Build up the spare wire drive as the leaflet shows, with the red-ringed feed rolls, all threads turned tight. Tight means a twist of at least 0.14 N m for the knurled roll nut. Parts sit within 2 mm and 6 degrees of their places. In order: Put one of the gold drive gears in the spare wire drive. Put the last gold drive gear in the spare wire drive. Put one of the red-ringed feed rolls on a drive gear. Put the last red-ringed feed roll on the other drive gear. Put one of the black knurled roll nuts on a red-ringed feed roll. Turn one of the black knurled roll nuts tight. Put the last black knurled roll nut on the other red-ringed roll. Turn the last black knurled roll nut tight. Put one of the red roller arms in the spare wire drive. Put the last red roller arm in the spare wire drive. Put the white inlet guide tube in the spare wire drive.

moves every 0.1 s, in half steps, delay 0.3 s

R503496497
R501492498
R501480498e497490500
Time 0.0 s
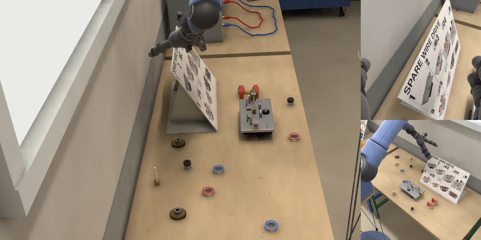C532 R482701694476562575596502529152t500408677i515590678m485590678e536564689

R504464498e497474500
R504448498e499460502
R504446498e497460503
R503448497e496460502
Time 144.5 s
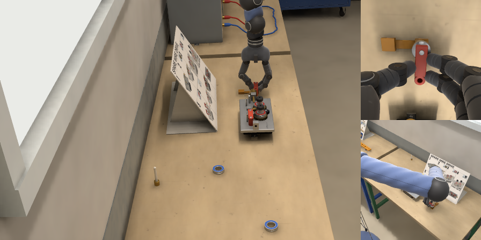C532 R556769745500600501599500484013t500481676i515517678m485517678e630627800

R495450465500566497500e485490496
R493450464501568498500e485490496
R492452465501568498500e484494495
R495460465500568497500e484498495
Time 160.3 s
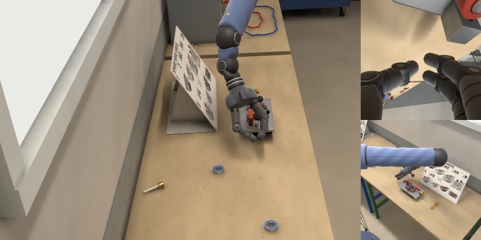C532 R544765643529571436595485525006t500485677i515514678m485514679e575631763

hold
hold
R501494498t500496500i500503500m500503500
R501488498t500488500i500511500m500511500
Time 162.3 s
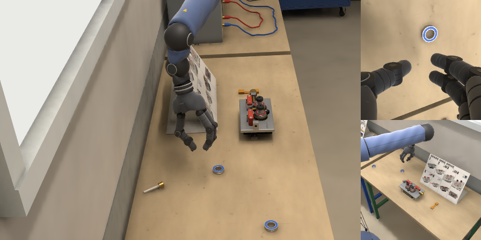C532 R493755621519595474590473465029t500473677i515525679m485525679e545618716

R420526459526528506500e491560349
R439532467522522508500
R461526479516514505500
R478518485511508506500
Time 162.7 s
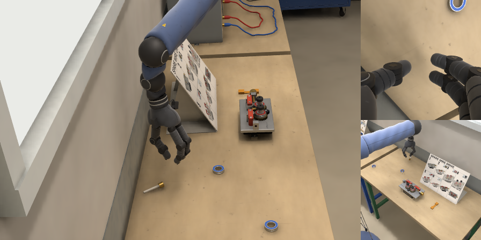C532 R469758611513599493578485439029t500473677i515525679m485525679e537626677

R491510495
hold
hold
hold
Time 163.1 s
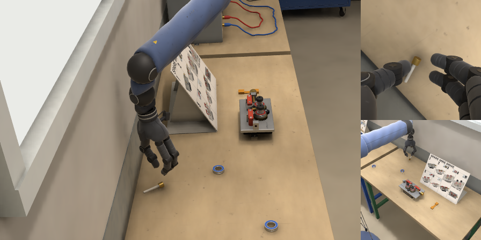C532 R463763608511599500573492432029t500473677i515525679m485525679e538631663

hold
hold
R504498498
R506498499
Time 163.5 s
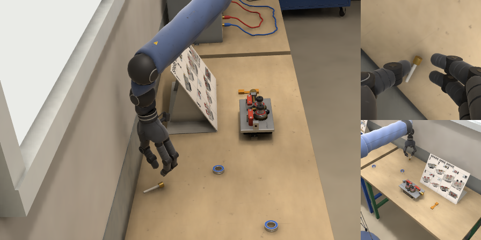C532 R463763608510600500573493432029t500473677i515525679m485525679e538631663

hold
hold
hold
R503506497
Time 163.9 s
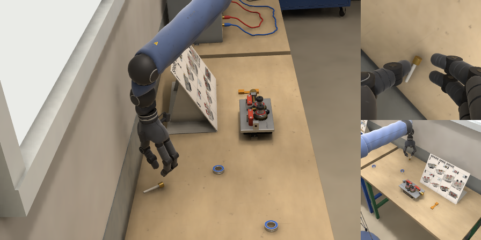C532 R463763608510600500573493432029t500473677i515525679m485525679e538631664

R501518498
R503530500500502500500
R502536501
R502540501
R501536498
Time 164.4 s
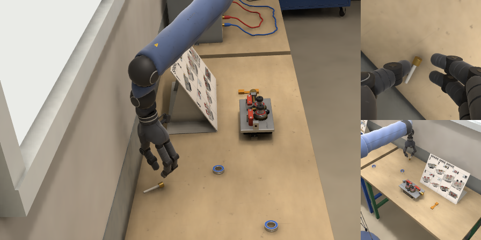C532 R463766608510600500573493432029t500473677i515525679m485525679e538634662

R503528497
R504522498
R504514501
R504506498
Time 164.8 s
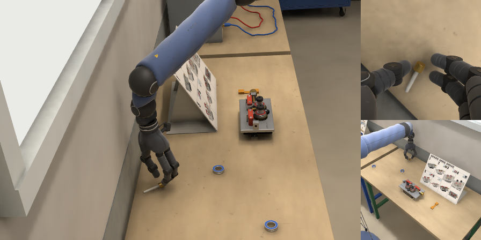C532 R462774608510599500573492432029t500473677i515525679m485525679e539640658

hold
R504498498
hold
hold
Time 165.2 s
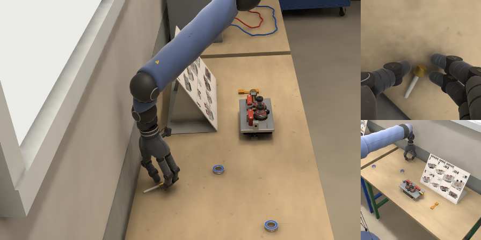C532 R463777608510599500573492432029t500473677i515525679m485525679e540642657

R503500500t500506500i500494500m500494500
R503502500502502501500
R506502499t500506500i500494500m500494500
Rt500506500i500494500m500494500
Rt500501499i500498499m500498499
R504500498t500508497i500493497m500493497
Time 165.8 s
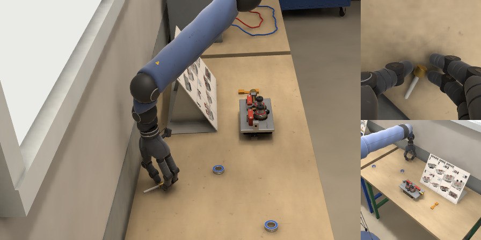C532 R462778608509600500572493431019t500478677i515520679m485520679e540642657

Rt500515494i500488495m500487495
Rt500520492i500485494m500484494
Rt500520490i500486494m500481492
Rt500516492i500493497
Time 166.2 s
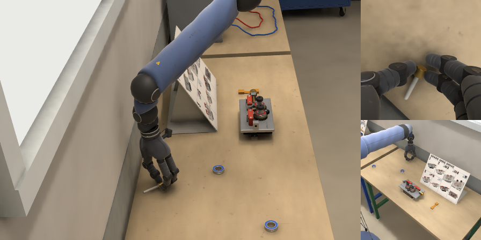C532 R463778608509600500572493431009t500483675i515514677m485516677e540642657

Rt500511495i500499500m500483494
Rt500508497i500502502m500485495
Rt500506498i500503502m500487495
R503496500t500504499i500504502m500488496
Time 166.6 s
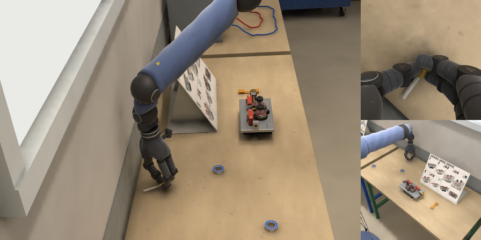C532 R463778608509600500572493431000t500488674i515502672m485517678e540642657

R503494500t500502499i500505502m500490496
R503490500t500501500i500505502m500491497
R504486498t500500501i500505502m500493497
R506482499t500501500
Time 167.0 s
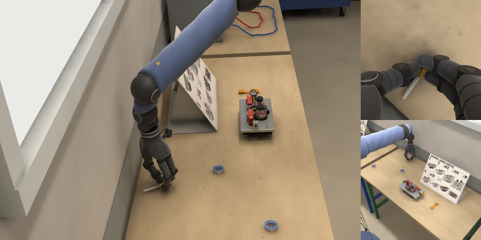C532 R463778608509600500572493431002t500487675i515505674m485517679e540642657

R506478499i500503501m500495498
R503476500
R503484500t500502499m500496499
hold
